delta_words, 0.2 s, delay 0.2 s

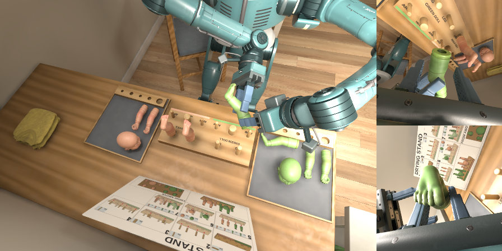R 111 500 293, -26 31 -91, -33 86 39, 33. L 137 490 255, -44 82 36, -85 -25 -46, 53. Base. Camera 755, -8 90 44, 100 8 0

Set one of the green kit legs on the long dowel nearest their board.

R right 4 down 13 near 15 tipaway 7 ccw 6 tipleft 6 close 32 L right 57 up 23 near 25 tipaway 0
